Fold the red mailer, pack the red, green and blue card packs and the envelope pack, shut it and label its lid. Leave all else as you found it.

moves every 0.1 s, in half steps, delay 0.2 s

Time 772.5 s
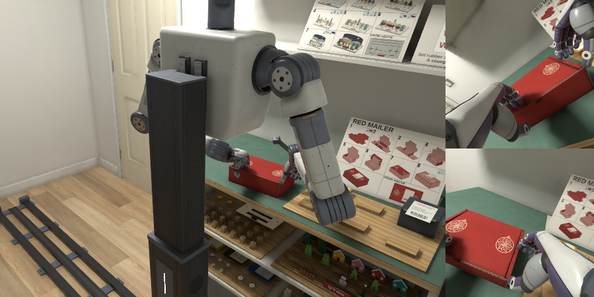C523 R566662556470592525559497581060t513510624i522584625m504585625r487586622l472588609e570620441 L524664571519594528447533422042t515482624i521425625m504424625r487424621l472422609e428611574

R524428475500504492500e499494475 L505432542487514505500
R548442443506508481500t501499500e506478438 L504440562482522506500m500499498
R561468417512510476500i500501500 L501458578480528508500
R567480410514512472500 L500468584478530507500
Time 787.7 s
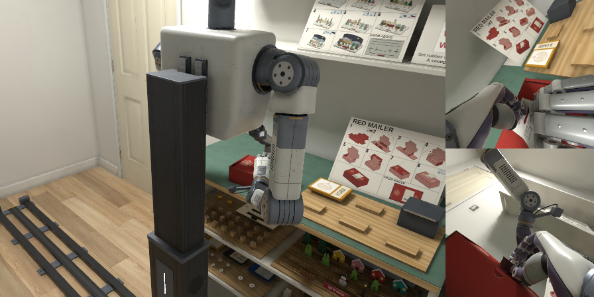C523 R544657571526538589500408539024t515527624i521567622m503566622r487573622l472575609e542626445 L556662585500600500403501474000t512451620i521454623m503450624r487449621l472447609e454595602

Rt498506501i500506501 Lt502495497i501502499m500502500
Rt500509499i500505500 Lt502504500i503497501m500500501
Rt501512498 Lt500506501i501496502m500499502
Rt501508498 Li501495502m500498502
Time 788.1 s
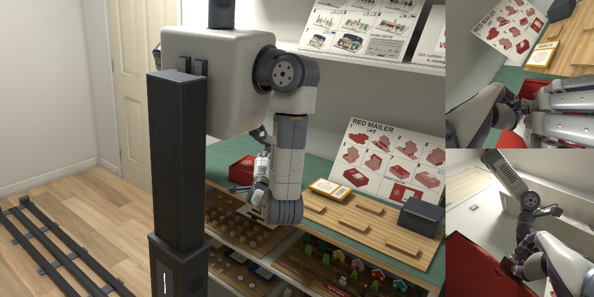C523 R544657571526538589500408539027t513532626i521574622m503573623r487573622l472575609e542626445 L556662585500600500403501474000t513452620i522454624m503450624r487449621l472447609e454595602

Rt500499499 Lt500504501m499498502
Rt500493500
Rt501493500 Li502495502m499497502
Rt501492500
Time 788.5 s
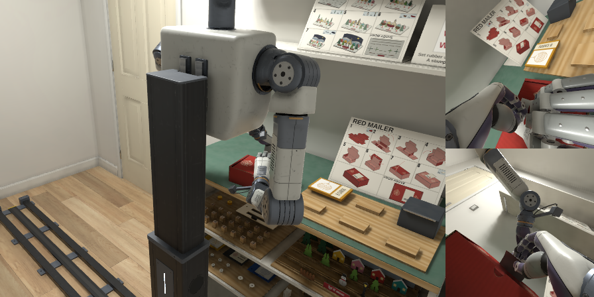C523 R545657570526538589500408539020t514539624i521575621m503573623r487573622l472575609e542626445 L556661585501600500403501474000t512455620i522454624m503451624r487449621l472447609e454595602

Rt501493500e516500503
Rt501496500e536500506 Lt500504501
Rt501502500e549500509 Lm499497503
Rt502509499e555500512 Lt500504500
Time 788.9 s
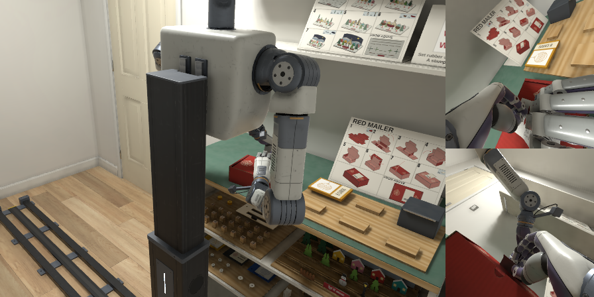C523 R544657571526538589500408539030t514530624i521575621m503573623r487573622l472575609e543626446 L556661585501600500403501474000t512455620i523454624m503451624r487449621l472447609e454595602

Rt502511499e556498515 Li502494502m499496503
Rt502510499e555496518
R500500502t503509499e551494520
R493500492t503504500
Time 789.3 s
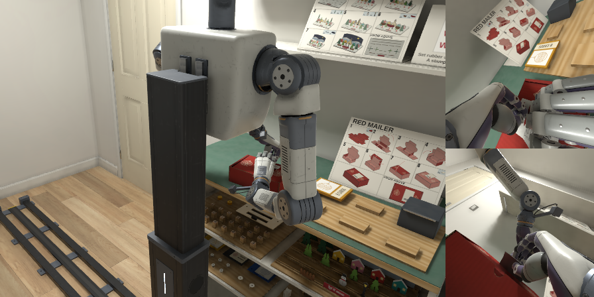C523 R545657570527538589500408539022t515538623i521575621m503573623r487573622l472575609e553625448 L556661585501600500403501474000t513457620i523453625m503452624r487449621l472447609e454595602

R486500480t502498501
R478500469t501493501
R478494462t500492500 L494512501
R489480446499506506500t500493500 L486512489i501495502
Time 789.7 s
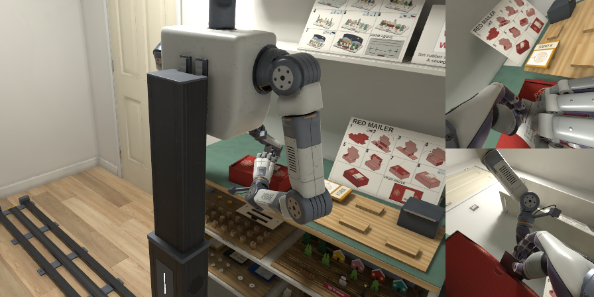C523 R544657569527538589500408539024t515536625i521575621m503573623r487573622l472575609e560624449 L556661585501600500403500474000t513458620i523453624m503452624r487449621l472447609e454595602

R507464432495512513500t501494499 L477512474
R526454428488518518500t502501499 L469512464e481508492
R546452439483522521500t503508498 L464514459i501497501
R569452458479524520500t503517497 L464514457t502488496i499506498m500502499
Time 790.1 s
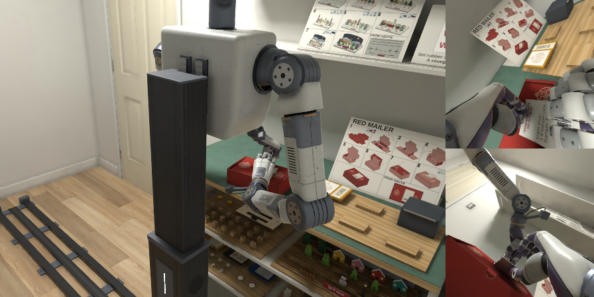C523 R544653558529542586508409541034t515525625i521575621m503573623r487573622l472575609e558623439 L554661582501600500403501474000t513459620i524450626m502449625r487449621l472447609e452596601

R582454471478522516500t502517496e472478442 L466514458t504475490i497514494m501507497
R590454475474522515500t502515496e465482453 L466514458t505469484i497518491m502509495
R590456475474522515500t501510497e460486467 L470510459t504480490i495511494m502506497
R590454475475522513500t499502500e475492482 L496508464t502495498i499503498m501502499
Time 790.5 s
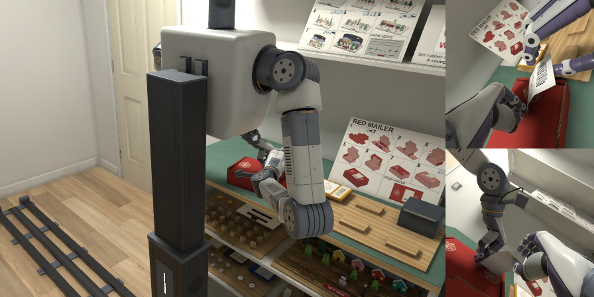C523 R558644549535558573526419552018t518541622i521575621m503573623r487573622l472575609e553618423 L548662574501600501403501474000t514448617i525456624m502451624r487449621l472447609e448598599

R585456478475520511500t497491504e512496494 L526508473t502504503i503500499m501501501
R556472486484514509500t495481505e522498501 L545508502t501512507i504495502m501499502
R526492495493506505500t495478505e512500503 L548506533t499515508i502493502m500497503
R508502500t495479503e500500502 L543504555t498514506
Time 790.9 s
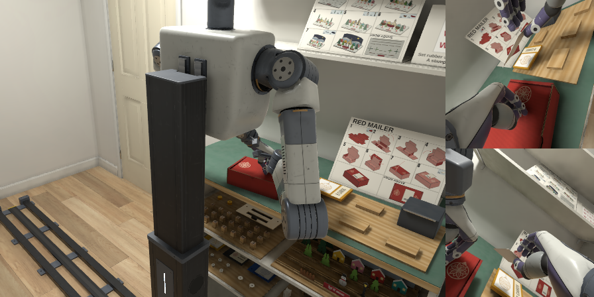C523 R575635544539573557541431560018t517542623i521575621m503573623r487573622l472575609e549616418 L549662568500600500403500474000t514445616i523456622m503453623r487449621l472447609e449601596

Rt497485501 L538506560
Rt499498499 L533506563t497514504i502495502
Rt501508499 L529506562
Rt503517498 L503508558
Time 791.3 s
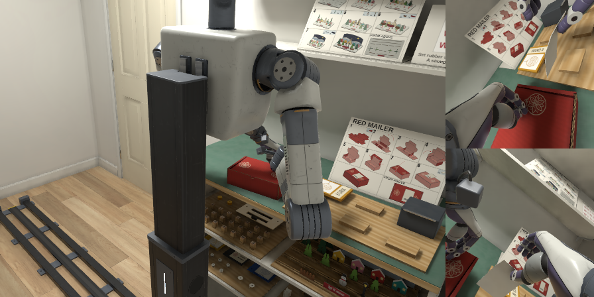C523 R577635543539574555542433561041t511518627i521575621m503573623r487573622l472575609e551615418 L557662577500600500403500474000t514446618i523454623m503454623r487449621l472447609e456599599

Rt503517498 L472508551t496513505i503495503
Rt504517497 L447508535t496513504i503495503
Rt504516496 L439510515e449482509
Rt502510497 L443512487
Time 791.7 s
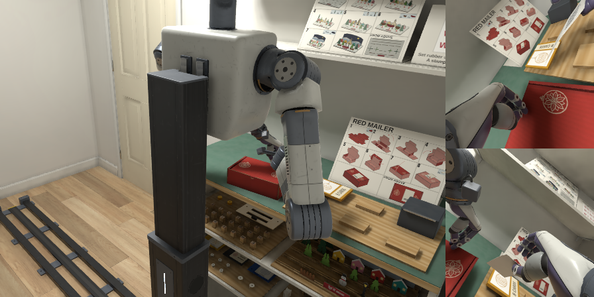C523 R577635543538574555543433561024t514535625i521575621m503573623r487573622l472575609e551615418 L557661587500600500403500474000t514446617i524453624m503453624r487449621l472447609e455595602

Rt500500499 L449516464i498503499
Rt499491501 L454516449i497504498
L453516442t498498499i496506498m500501499
Rt498488502 L454514441t500483492i496512495m501505497
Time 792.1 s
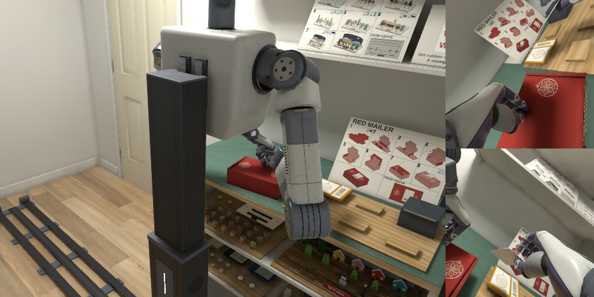C523 R577635543539574555542433561014t517545622i521575621m503573623r487573622l472575609e551615418 L547661583502600500403502474000t512458621i527447627m503449626r487449621l472447609e446594602

Rt497485502 L457512445t500487495i497508497m501504499
Rt497486502 L469510462t499498499i498501499m501501500
Rt498492502 Lt498506502i499495502m500500501
Rt500503501 L493510494
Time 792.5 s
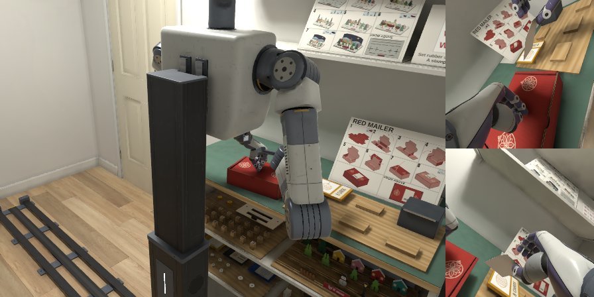C523 R577635543539574555542433561030t514529624i521575621m503573623r487573622l472575609e551615418 L539662573501600501403501474000t511454620i523455623m503449625r487449621l472447609e440597598

Rt501507501 Li500498501
Rt502510500
Rt503514498
Rt503515497 Li499501500
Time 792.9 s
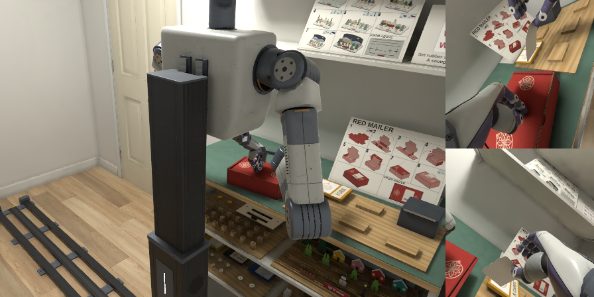C523 R577635543539574555542433561031t514528626i521575621m503573623r487573622l472575609e551615418 L539662572501600501403501474000t511458621i523451625m503449625r487449621l472447609e439597597

Rt501503498i500497502m501497502r500497500l500497500 Lm500501501
Rt499471500i500505504m501509503r500509500l500509500 L491480502498498502500t499505501i499496501m500497501r500496501l499496501
Rt500455499i500516503m501520502r501516501l500519499 L484440509496494501500t499517502i500486502m500485502r500484502l498485501e485470521
Rt500449495i500517502 L469420530495486497500t500527502i501471501m499473500r499473501l500475500e461450526
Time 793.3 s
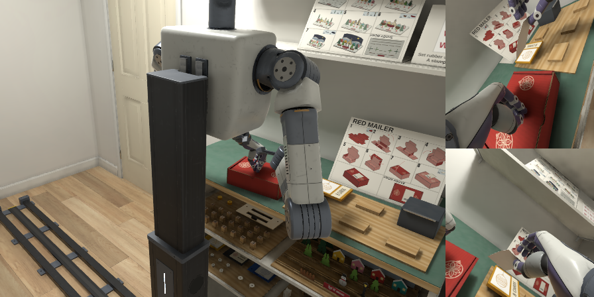C523 R577635543539574555542433561018t516541624i521575623m503572624r487572622l472574609e551615418 L538662571500600500403500474000t510459621i522451625m502449625r487449622l472447609e439597597

Rt500465493r500512499 L446432549489476493500t502525501i500472500m500477500r501478500l501479500
Rt502481495m500503500l501503499 L431448562485468493500t502515500i499481498m501486499r501489498l501487499
L426458565483464492500t502506500i499491498m502493499r501494499l501492499
Rt502499500r500502500l500501500 L426460567484464490500t502501500r500496499
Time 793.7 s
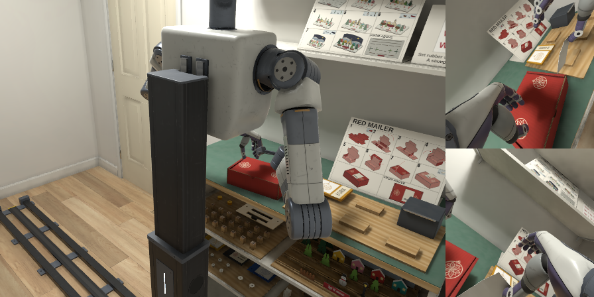C523 R577635543538574555542433561091t516486620i521592626m504592625r488590622l472593608e551615418 L530648578503600495407501462045t511485624i522425627m502424626r487424623l472423610e431588601

Rt500504501 L427460568486466491500t502500501m501498500
Rt498506502 L428460566485466493500
Rt497505501 L428462566485466493500
Rt496504501 L448472548489476493500t501499500
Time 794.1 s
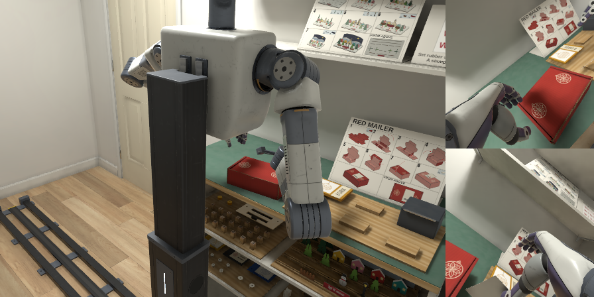C523 R577635543538574555542433561094t518484619i521592626m504592625r487593622l472594607e551615418 L517641590511598487418502443053t513488624i521420625m504419625r488420622l472417609e413572600

Rt497504500 L476486523495488497500
hold
Rt499504501 Lt501499500
Lt501500500
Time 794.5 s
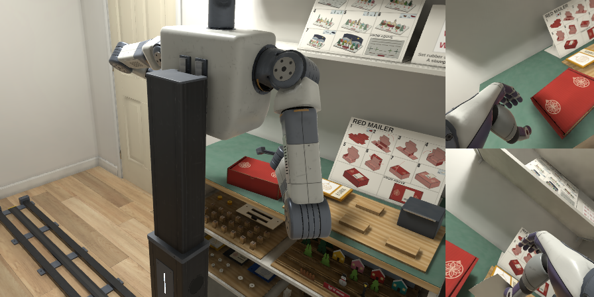C523 R577635543539574555542433561087t514490621i521592626m504592625r487593622l472594608e551615418 L507635599518597482429500429053t514487624i521420625m504419626r488419621l472417609e403558598

Rt500503501
Rt500502500
Rt500502500
hold
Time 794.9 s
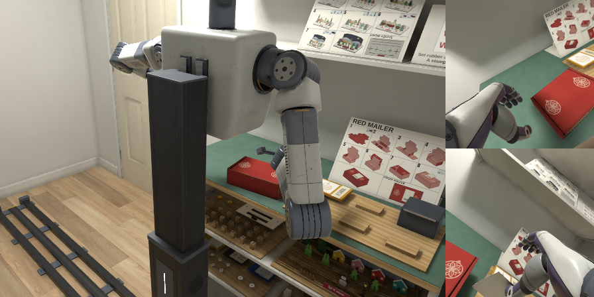C523 R577635543539574555542433561083t513495622i521592626m504592625r487593622l472594608e551615418 L507635599518597482429500429052t515487624i521420625m504419626r488419621l472417609e403558598

Rt501502500
hold
hold
Rt501501501
